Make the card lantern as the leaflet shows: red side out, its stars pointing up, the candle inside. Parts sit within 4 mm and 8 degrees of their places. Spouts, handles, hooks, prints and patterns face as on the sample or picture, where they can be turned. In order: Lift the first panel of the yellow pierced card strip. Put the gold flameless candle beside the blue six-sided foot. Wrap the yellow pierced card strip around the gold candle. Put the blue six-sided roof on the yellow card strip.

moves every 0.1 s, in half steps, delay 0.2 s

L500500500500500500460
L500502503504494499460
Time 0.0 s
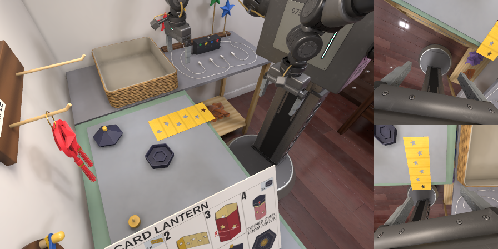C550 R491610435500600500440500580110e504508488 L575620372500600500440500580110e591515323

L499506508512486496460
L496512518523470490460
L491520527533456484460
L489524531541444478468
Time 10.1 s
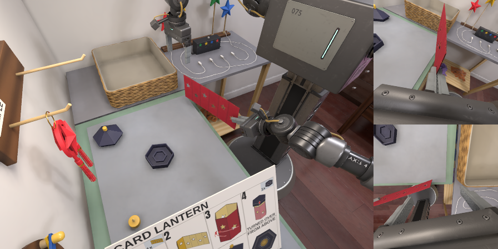C550 R491610435500600500440500580110e504508488 L546648380446550568576496564001e626611287

hold
hold
hold
B502500505
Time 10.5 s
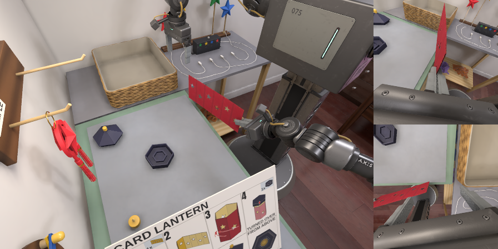C550 R491610435500600500440500580110e504508488 L547648377446550568578500563001e629609286

L500500500 B507500518
B515500537
R500500493 L500502493 B521501552
R499502488 B525501561
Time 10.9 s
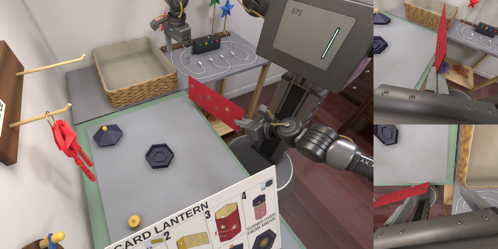C550 R490610432500600500438500579110e502508485 L548648376444550566577500564001e631609285

B525501560
B522501554
B516501541
B509500523
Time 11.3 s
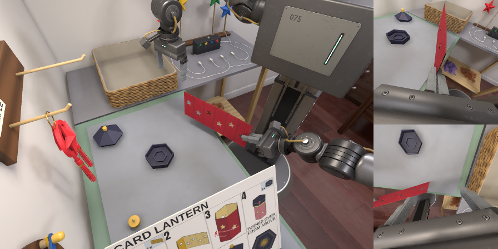C550 R484610401500600500426500567110e488508456 L550648355434550556565500576001e648609281

R500498507 L500498507
R499498508
hold
hold
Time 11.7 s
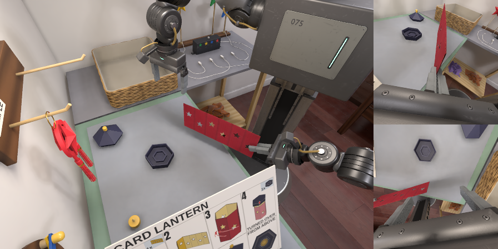C550 R484610387500600500421500561110e483508442 L554648347430550551559500581001e657609280

hold
hold
hold
R495498504
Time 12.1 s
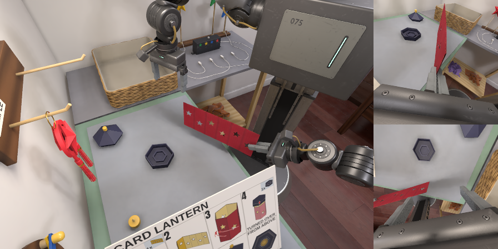C550 R484610389500600500421500561110e483508443 L553648348430550551559500581001e656609281

R488494507497502502500
R480492510494506502500
R474488515494508502500e503496533
R467486520492508503500e507494538
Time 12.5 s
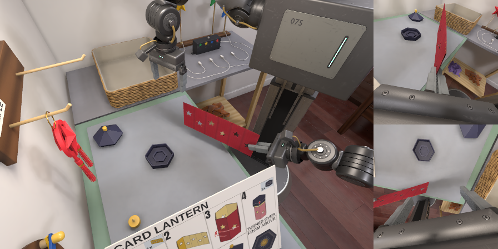C550 R483609389499600499421500562110e483508444 L553648348430550551559500581001e656609281

R460482523491510505500e507496548
R454482528488512504500e505502559
R450482533486512505500e507504568
R449484539485512507500e507508575
